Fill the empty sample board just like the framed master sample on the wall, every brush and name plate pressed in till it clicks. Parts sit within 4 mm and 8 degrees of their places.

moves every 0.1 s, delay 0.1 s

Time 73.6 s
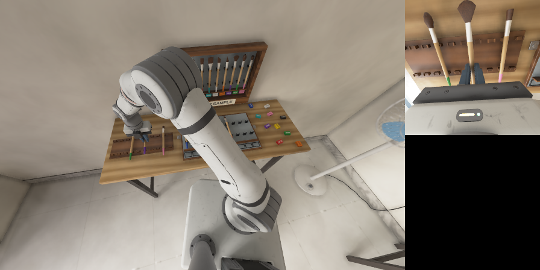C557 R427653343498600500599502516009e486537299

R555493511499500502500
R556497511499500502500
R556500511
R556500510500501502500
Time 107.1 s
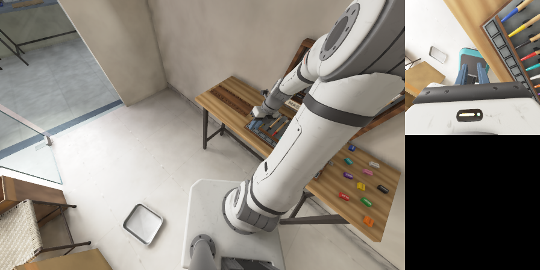C557 R561642352481598497597519516022e549520291

R501500499 B500510411
R501500500 B500508402
B501508392
B501507386
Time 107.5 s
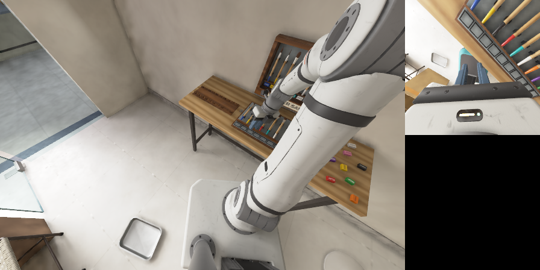C557 R562642352481598497597519515022e549520290

R500500499 B503505386
B503505383
B502506384
B504502394
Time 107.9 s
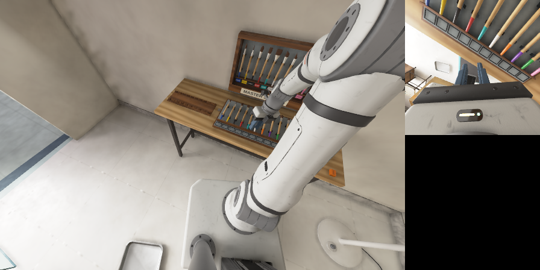C557 R562642352481598497597519516022e550520291

B503502399
B501504409
B503499428
R502501502 B503498440
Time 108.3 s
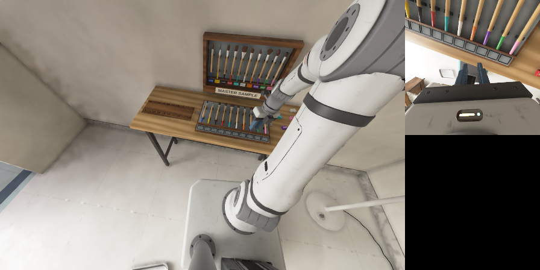C557 R562642352481598497597519516022e549520291

B501500452
R496498498 B502498467
hold
hold
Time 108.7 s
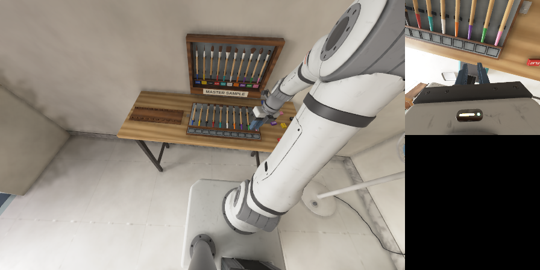C557 R561642352481598497597519515022e548520291

R498499499
hold
hold
hold
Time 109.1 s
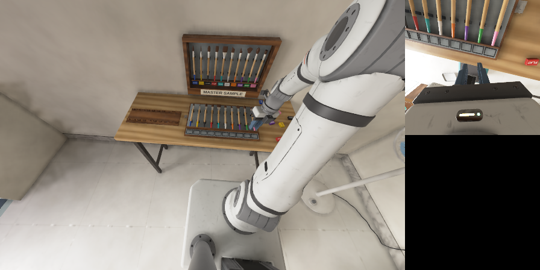C557 R561642352481598497597519516022e548520291

hold
hold
R501500502500500500540 B500500500
R503500506500500500540
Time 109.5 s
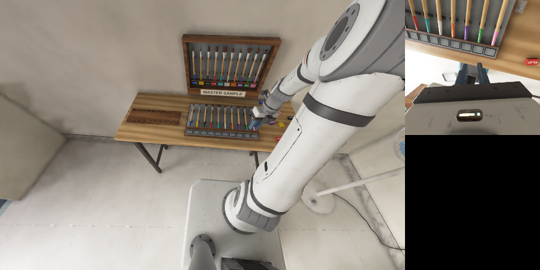C557 R561642352481598497597519516022e548520292

R509500514500500500540
R514500522500500500540
R518500529500500500538
R520500534
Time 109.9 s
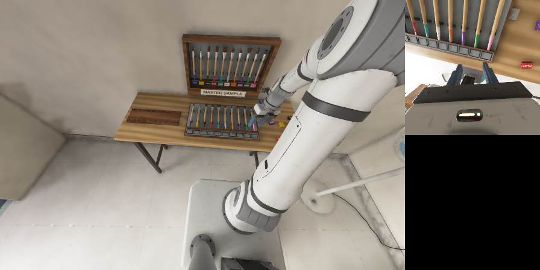C557 R566642359481598497597519516056e552523298

R521500536
R521500536
R521500536
R521500536
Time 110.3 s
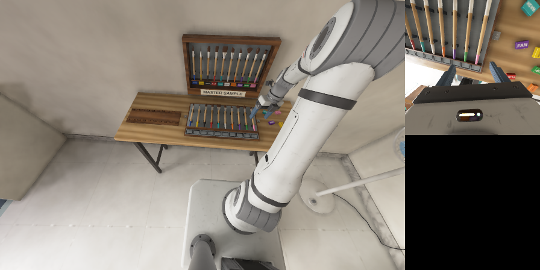C557 R574642374481598496597519516081e557529309

R521500536501498500500
R522500535502495499500
R522500535503486498500
R522500536505476498500
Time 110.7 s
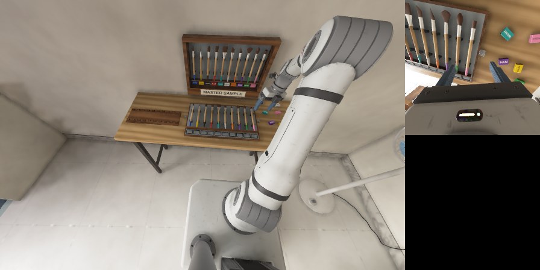C557 R583642388482598497596518521081e562537319

R522500537508466498500
R522501536510459498500
R521506536511455500500
R520513537510455501500
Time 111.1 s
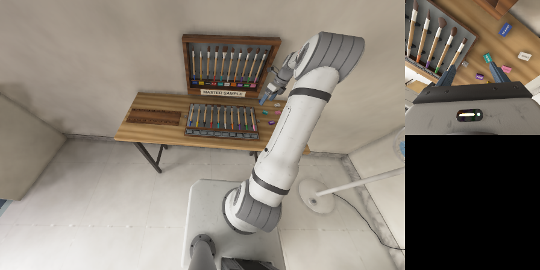C557 R592642404485599499573512567081e567547328

R520521536510456502500
R518526533509458503500
R515529525507466504500
R510529518505477503500
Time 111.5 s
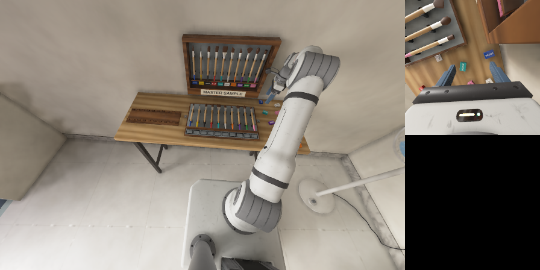C557 R600651418481598501520503598081e575565339

R505523509503488502500
R502515504502495500500
R501508501501499500500
hold
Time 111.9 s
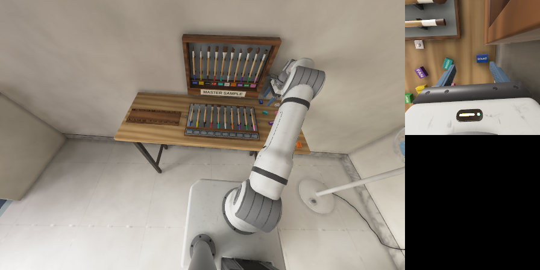C557 R602660421479598501503500600081e577571342

hold
hold
hold
R498501501
R497502503
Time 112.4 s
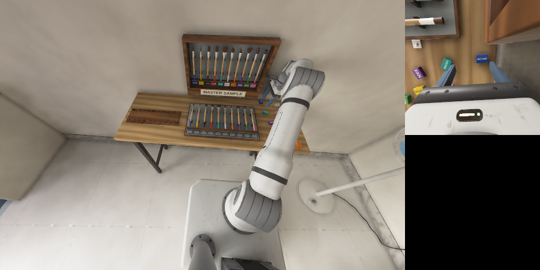C557 R602661421479598501504500600081e577571342

R496505504
R496507504
R496511503
R497514501
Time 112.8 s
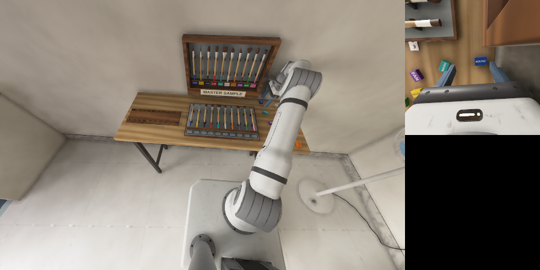C557 R600663423479598501504500600081e576574343

R498513500
R498508500
R499503500
hold
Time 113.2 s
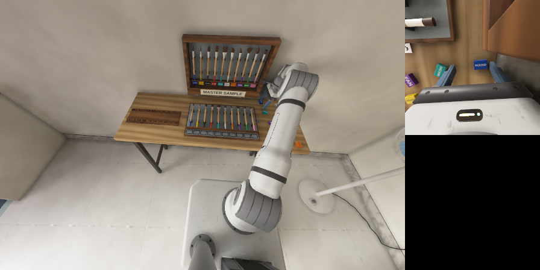C557 R599667423479598501504500600081e576575344

hold
R500500499500500500460
R500500500500500500460
R500500500500500500460
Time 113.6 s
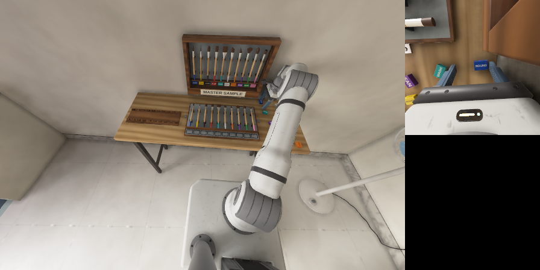C557 R600668423479598501504500600065e576575344

R500499500500500500460
R500499499500500500460
R500499500500500500460
R500500500500500500460
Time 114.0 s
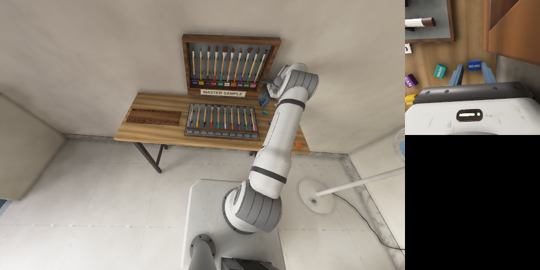C557 R600667423479598501504500600032e576575344

R500500500500500500467
hold
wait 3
R500495500
R500489500
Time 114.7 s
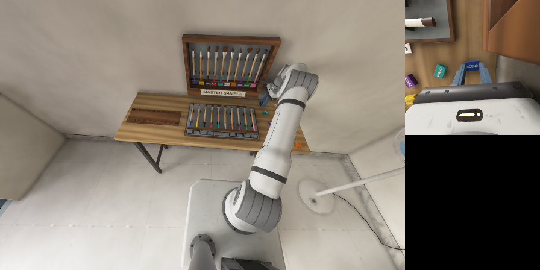C557 R600667423479598501504500600031e576575344

R498481499500501500500
R495477497500503500500
R486474493500511500500
R476474489500520500500
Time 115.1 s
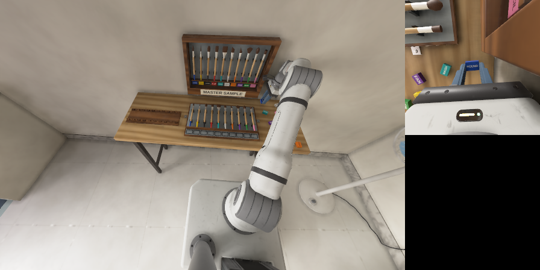C557 R596657421479598503515500599031e574568341

R464479483499529500500
R456485479499535500500
R453492477499539500500
R450496477500538499500
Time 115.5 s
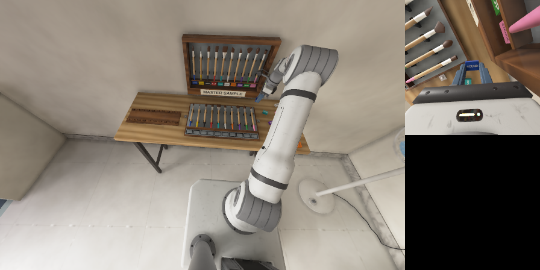C557 R578652413483598513562500579031e563549331

R449499477499538498500
R453500476499540500500
R453500476499540501500
R452499475499540500500
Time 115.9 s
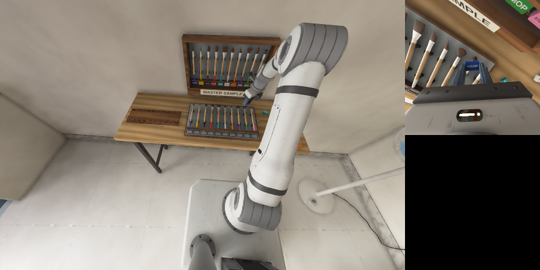C557 R558652403493598520594500533031e550536322

R453500475499537500500
R453500475500532500500
R452500475500522501500
R451500475500513501500
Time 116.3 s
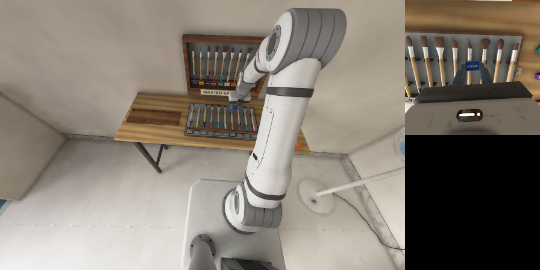C557 R540652394501598521600500496031e538530315

R451500476
R451500476499502500500
R451499475
R451500475
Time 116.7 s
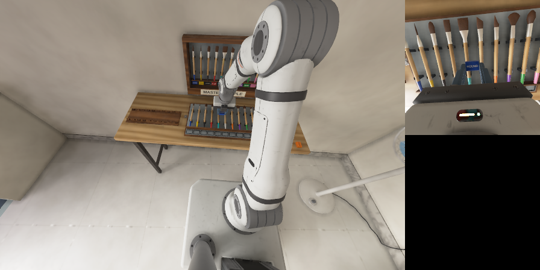C557 R517652383502598521600499491031e529527309

R451500475
R451500476
R451502475
R451503476
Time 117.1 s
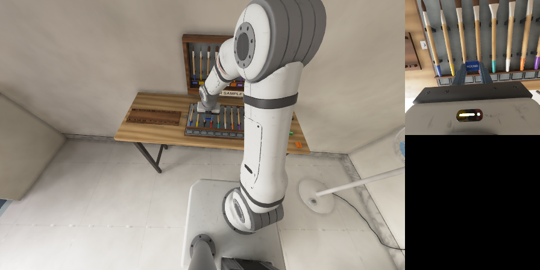C557 R497652373502598521600500491031e520525304

R452506476
R455508478
R464509482
R475509488
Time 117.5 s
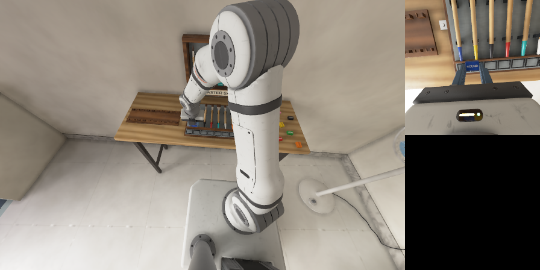C557 R481655365502598521600500491031e512526302

R487508494
R495505498
hold
hold
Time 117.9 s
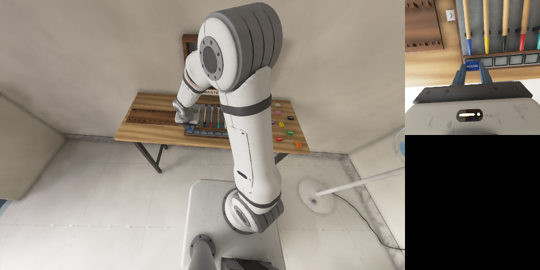C557 R477657363502598521600500491031e509527302

hold
R499506499
R498511497
R498513498
R499511499
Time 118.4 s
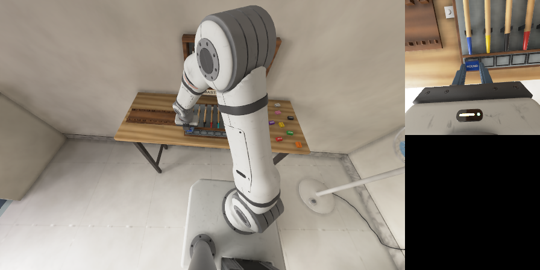C557 R477661362502598520600500491031e508529304

R500509500
R500506500
R500503500
R500502500
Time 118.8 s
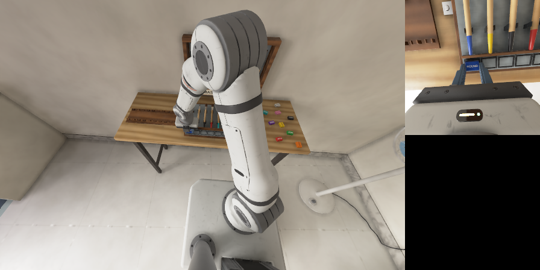C557 R477664363501598521600500491031e506530306

R501502500
hold
hold
R500501500500500500510
R500501500500500499503
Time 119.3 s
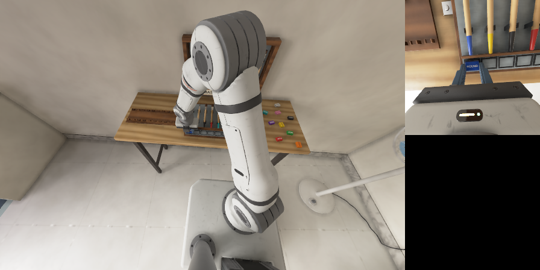C557 R476664363501598521600501491031e506530306

hold
R500500500500500500500
hold
hold
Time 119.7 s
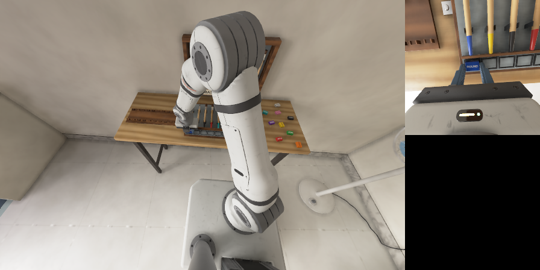C557 R477664363502598521600500491034e506530306

R500500500
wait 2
R500496500
R500491500
R502485500
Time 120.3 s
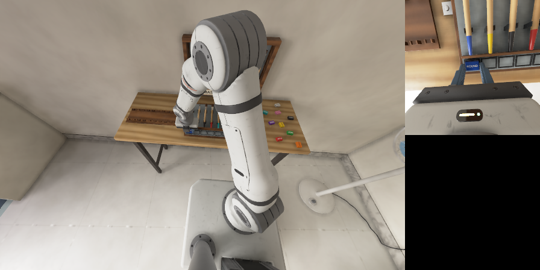C557 R477663363502598521600500491034e507530305

R505481500500498500507
R515479501499494500500
R527479503499490500500
R540484504498486500500
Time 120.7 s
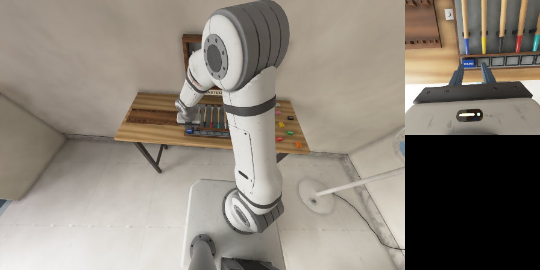C557 R483654363500598520600500499041e513525300

R550489504498482500500
R554494505498480500500
R556497506498479499500
R556500506498479499500
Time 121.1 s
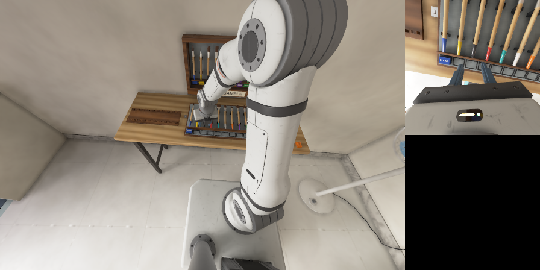C557 R507651366495599516596501529041e525522298

R556501505498479498500
R556500505498479498500
R556500506498479498500
R556500506498479498500
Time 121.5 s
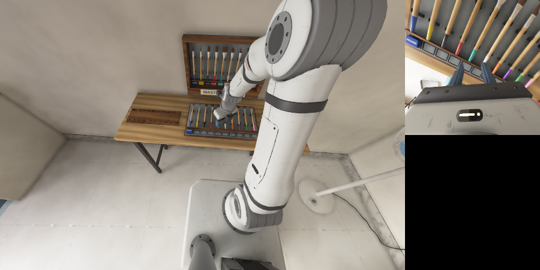C557 R531651368492599511583500556041e535522300

R556501505498479498500
R556500505498479498500
R557500506498480497500
R557500506499480497500
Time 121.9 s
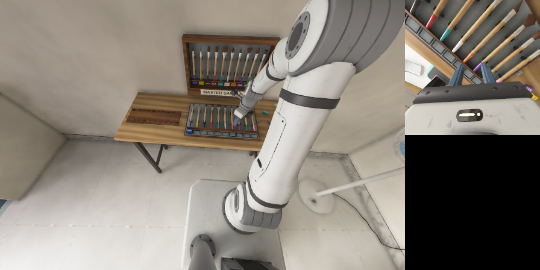C557 R554651370492599506563500578041e545524304

R557501506499479497500
R557501506499479497500
R557500507499479497500
R558500506499479497500
